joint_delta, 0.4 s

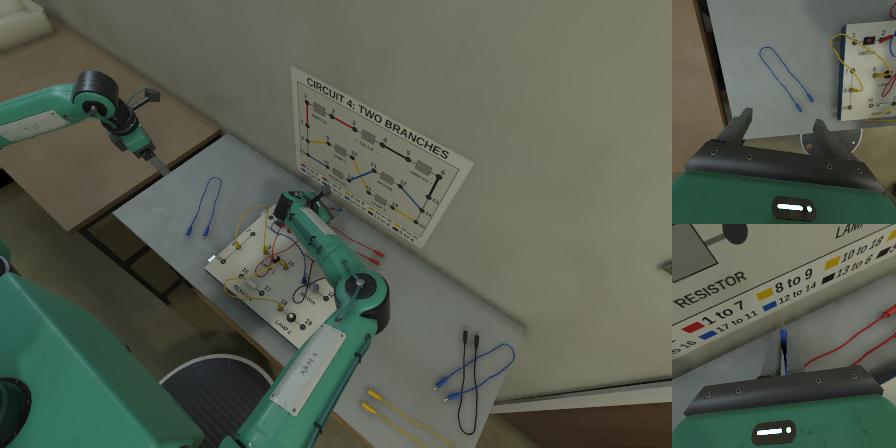R joints 82 -1 -109 68 39 -75 -75, 756 45 44, 71 -23 -66, -31 -95 0, 10. L joints 76 83 -60 122 -88 95 -156, 468 424 255, 17 -5 -98, -25 -97 0, 90. Torso joints 597. Base. Camera 262 -276 898, 45 28 -84, 61 -79 6

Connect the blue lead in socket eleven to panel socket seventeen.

R524606602710535448652490 L500501500500500499500500
